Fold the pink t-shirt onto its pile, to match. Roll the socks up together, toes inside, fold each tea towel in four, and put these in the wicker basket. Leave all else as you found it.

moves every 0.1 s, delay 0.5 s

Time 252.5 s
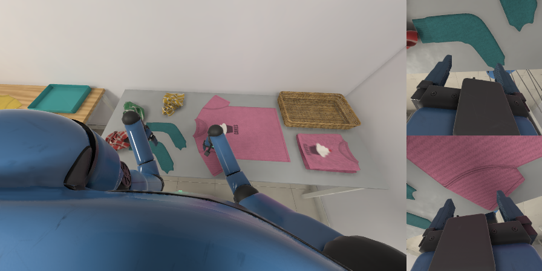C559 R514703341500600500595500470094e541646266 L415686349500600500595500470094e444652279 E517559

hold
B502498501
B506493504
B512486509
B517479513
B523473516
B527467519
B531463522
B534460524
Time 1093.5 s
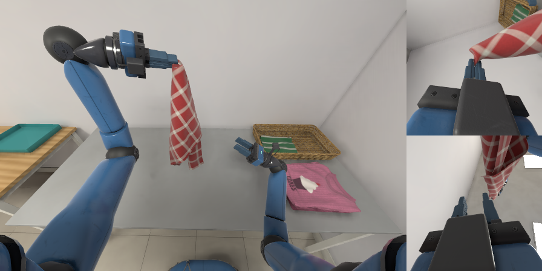C542 R537611362414458530468500405037e562654271 L480526360592520534466585540003e428594329 E500542

L500499500516505505500
L500499500516506505500
L500499500516506505500
L500499500516505505500
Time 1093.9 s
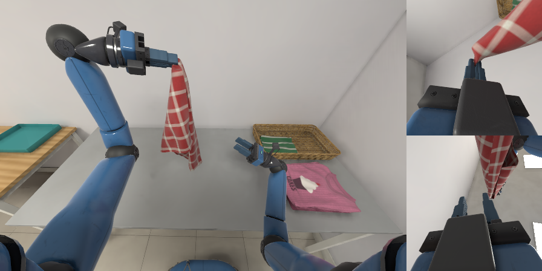C542 R536611362414458530468500405037e562654271 L480526360593520530464567565003e428593330 E500542

L500499500514505504500
L500499500511504503500
L500499500508503502500
L500500500506502502500
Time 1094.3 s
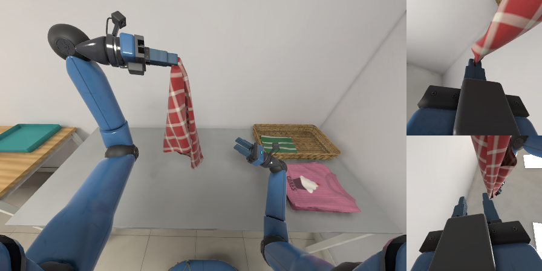C542 R536611362414458530468500405037e562654271 L480526360594521527466546582003e428592330 E500542

hold
hold
L500499499
hold
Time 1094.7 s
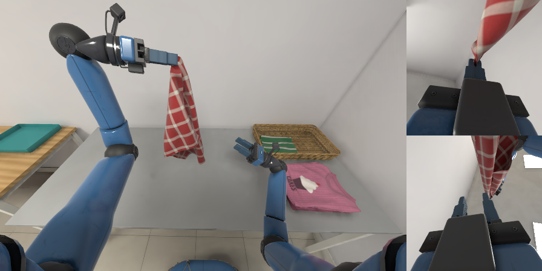C542 R536611362414458530468500405037e562654271 L480526360594521525469532590003e428592330 E500542

hold
hold
hold
hold
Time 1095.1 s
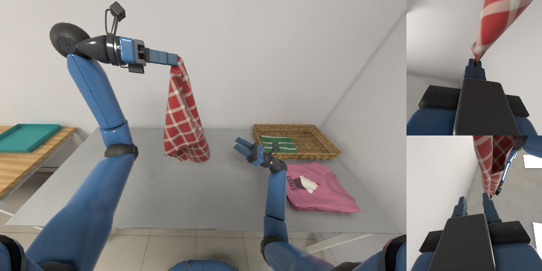C542 R536611362414458530468500405037e562654271 L480526360594521525469530590003e428592330 E500542

hold
hold
hold
hold
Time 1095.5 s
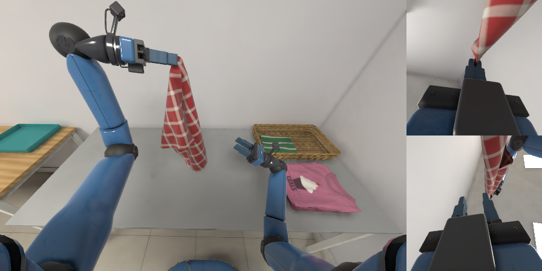C542 R536611362414458530468500405037e562654271 L480526360594521525469530590003e428592330 E500542

hold
hold
hold
hold
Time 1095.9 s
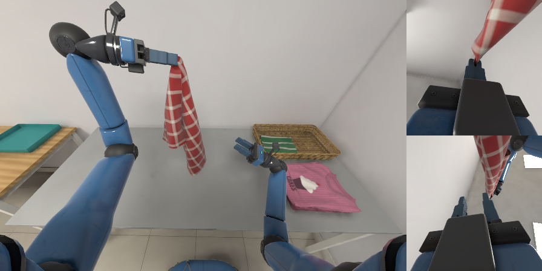C542 R536611362414458530468500405037e562654271 L480526360594521525469530590003e428592330 E500542

hold
hold
hold
hold
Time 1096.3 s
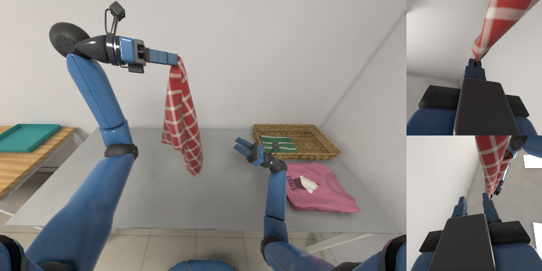C542 R536611362414458530468500405037e562654271 L480526360594521525469530590003e428592330 E500542

hold
hold
hold
hold
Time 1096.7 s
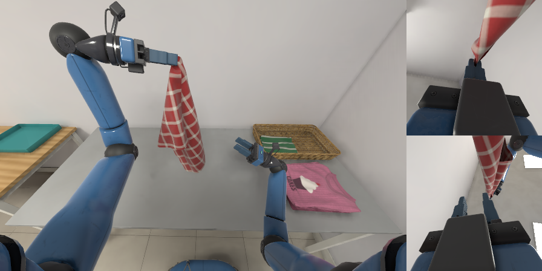C542 R536611362414458530468500405037e562654271 L480526360594521525469530590003e428592330 E500542

hold
hold
hold
hold
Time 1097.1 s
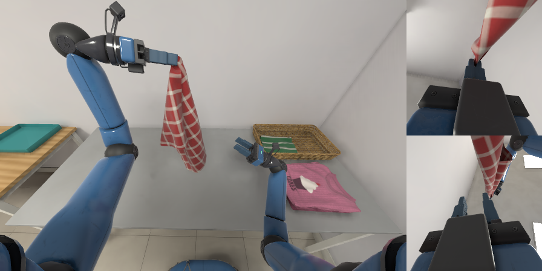C542 R536611362414458530468500405037e562654271 L480526360594521525469530590003e428592330 E500542

hold
hold
hold
hold
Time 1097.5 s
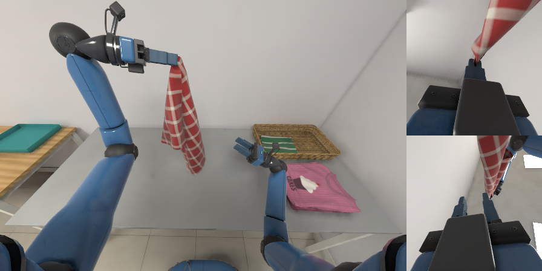C542 R536611362414458530468500405037e562654271 L480526360594521525469530590003e428592330 E500542

hold
hold
hold
hold
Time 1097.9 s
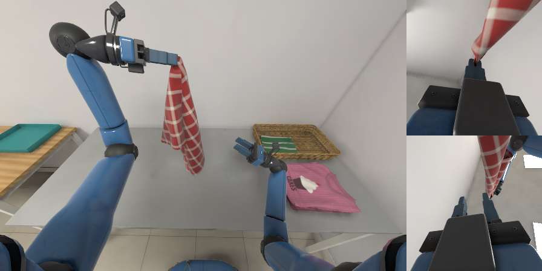C542 R536611362414458530468500405037e562654271 L480526360594521525469530590003e428592330 E500542

hold
hold
hold
hold
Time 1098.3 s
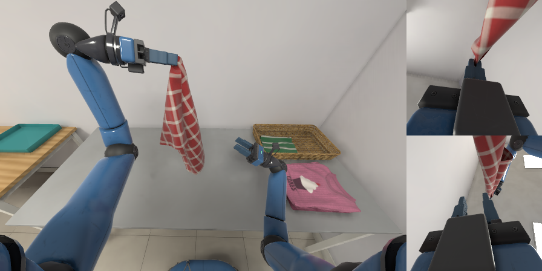C542 R536611362414458530468500405037e562654271 L480526360594521525469530590003e428592330 E500542

hold
hold
hold
hold
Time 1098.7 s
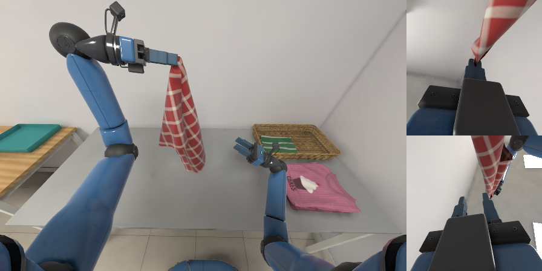C542 R536611362414458530468500405037e562654271 L480526360594521525469530590003e428592330 E500542

hold
hold
hold
hold
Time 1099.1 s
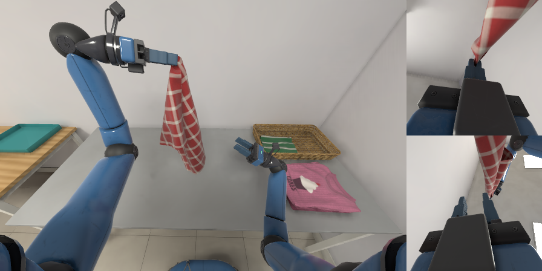C542 R536611362414458530468500405037e562654271 L480526360594521525469530590003e428592330 E500542

hold
hold
R498500497500499501505
R496501493501498502500
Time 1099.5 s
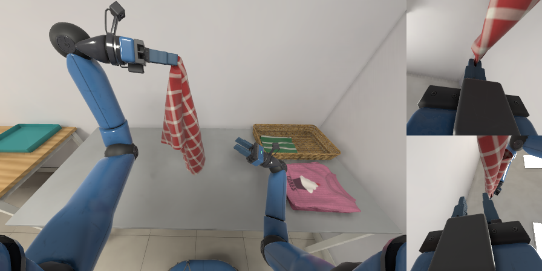C542 R536611362414458530468500405037e562654271 L480526360594521525469530590003e428592330 E500542

R493502488501497503500
R489503484501496505500
R486504480502495507500
R483504478502495508500
R481503479502494508500
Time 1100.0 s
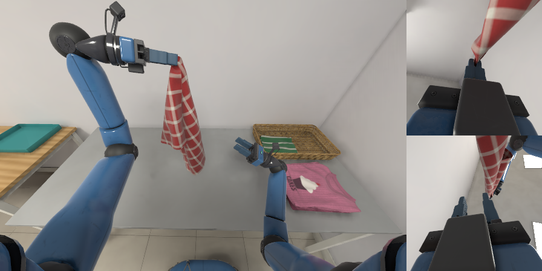C542 R536611361415456528469500405037e561654270 L480526360594521525469530590003e428592330 E500542

R479503481502493508500
R478503483502493508500
R477501485502494508500
R476501486501495508500
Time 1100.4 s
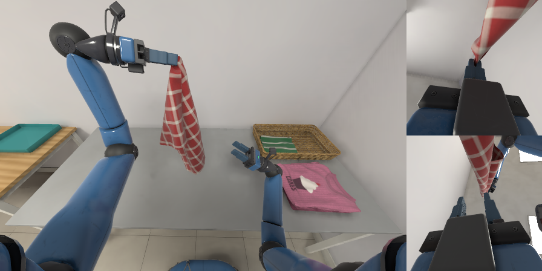C542 R531612354417449522474499403042e558656264 L480526360594521525469530590003e428592330 E500542

R475500488501495508500
R474500490501495508500
R474500492501495508500
R474498496501496507500
